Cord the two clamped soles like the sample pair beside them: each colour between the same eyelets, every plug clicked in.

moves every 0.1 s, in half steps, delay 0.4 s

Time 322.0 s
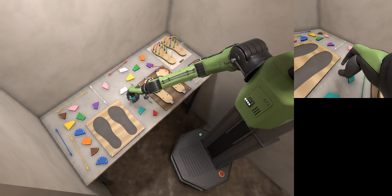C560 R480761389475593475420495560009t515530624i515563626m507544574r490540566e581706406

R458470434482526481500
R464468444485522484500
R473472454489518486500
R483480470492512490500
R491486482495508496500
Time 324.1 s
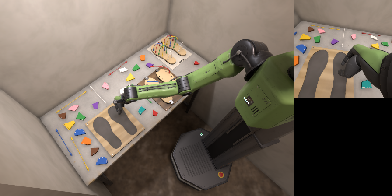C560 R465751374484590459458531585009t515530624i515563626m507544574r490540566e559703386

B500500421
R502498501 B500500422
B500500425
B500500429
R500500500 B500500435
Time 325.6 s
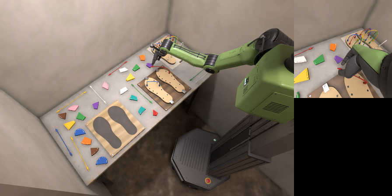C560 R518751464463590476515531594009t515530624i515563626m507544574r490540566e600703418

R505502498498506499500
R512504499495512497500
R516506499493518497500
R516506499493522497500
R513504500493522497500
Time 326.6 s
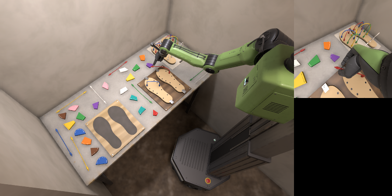C560 R522752463461589477533537587009t515530624i515563626m507544574r490540566e599702419

R500500500500500500500
hold
hold
hold
R502500501
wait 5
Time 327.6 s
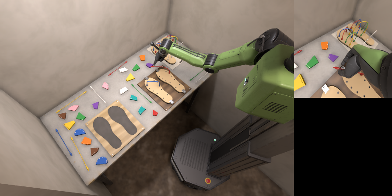C560 R522752463461589477536538585009t515530624i515563626m507544574r490540566e599702419

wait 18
R500510500t500501500
R499518502501500503500
R497520501
R497518501
R498512499
R500506500
R500502500502500501500
hold
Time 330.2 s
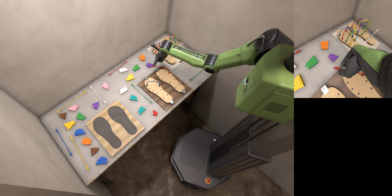C560 R522756463460589477535538585008t515531624i515563626m507544574r490540566e599702418

R500500500500500500500
hold
Ri500499500
R501504498t500504499i500494498m500500499r500500499
R501510498498498499500t500499500i500499500m499500500r499500500
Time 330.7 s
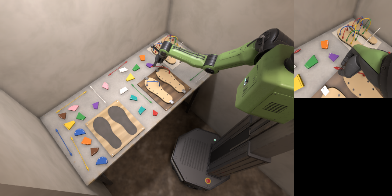C560 R522757463460589477535538585008t515531624i515563626m507544574r490540566e599702418

R499514497t500500501
R497514497t500499501r500500501
R497512497
R497508497
hold
R500502500500500500500
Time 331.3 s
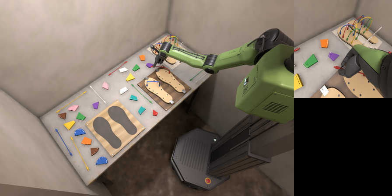C560 R522759463460589476535539585007t515531625i516561625m506544574r490540566e598702418

Rt500505500i500496500
R500500500t500506500i500495500
Rt500506500i500495500
Rt500506500i501494500
Rt500505500i501495500
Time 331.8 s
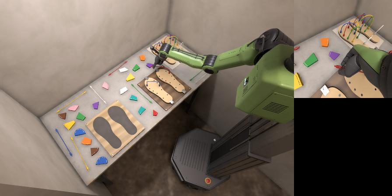C560 R521761463460588476534539585005t515532625i516561626m506544574r490540566e598702418

Rt500506500i501494500
Rt500505498i501494498r500500499
Rt500509497i501490497m501500497r500500497
hold
Ri501494498m501500497r500500497
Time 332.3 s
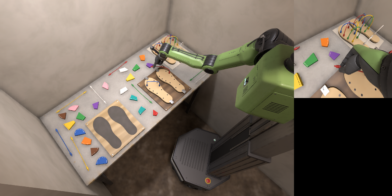C560 R521761463460588476534539585000t515538626i516555627m506544574r490540566e598702418

Rm500500497r500500497
Rm500500497
hold
Rt500511497i501494498r500501499
hold
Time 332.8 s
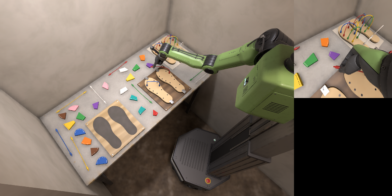C560 R521761463460588476534539585000t515537625i517551625m507544571r490540563e598702418

hold
hold
hold
hold
hold
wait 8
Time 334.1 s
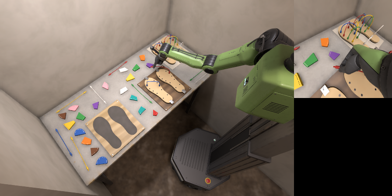C560 R521761463460588476534539585000t515538625i517551625m507544569r490541561e598702418

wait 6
R502494501503492499500
R504488502505482498500
R506484501510474498500
R507486499512468499500
R507488499514464498500i501493498m500500499
R505490498514464498500t500512497i501492497r500500499
R505492498514464498500t501513497i502491497m500501498r500501498
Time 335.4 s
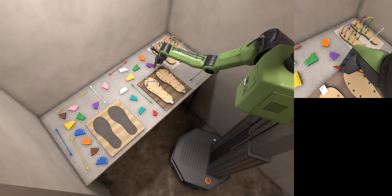C560 R522759463463590475527536589000t515538625i517551626m507544569r490541561e600703418

R506494496514464498500m500501498
R506496496516464499500
R507496494517466497500i501488496
R507496494517466497500
R505496494517466497500
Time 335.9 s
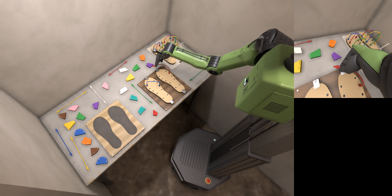C560 R524756463473593477497523597000t515540625i517554626m507544567r490542559e606706417

R505500494517466497500
R503498493517466497500
R505498494520466496500
R505498494520468496500
R506498492520468496500
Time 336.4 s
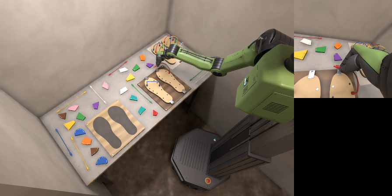C560 R526755462482597485467509594000t515541625i516554626m507545566r490542559e613708416

R506498492520468496500
R506498492521468497500
R504500491521468497500
R504500491522468495500
R504498491522470495500
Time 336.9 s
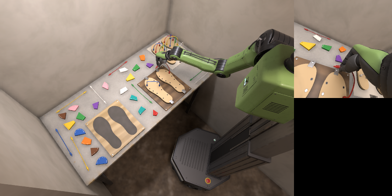C560 R528755461489599498440495580000t515541625i516554626m507545566r490542559e618709415

R504498491522470495500
R505498489524470496500
R505500489524470496500
R503500488524472496500
R503498488526472497500
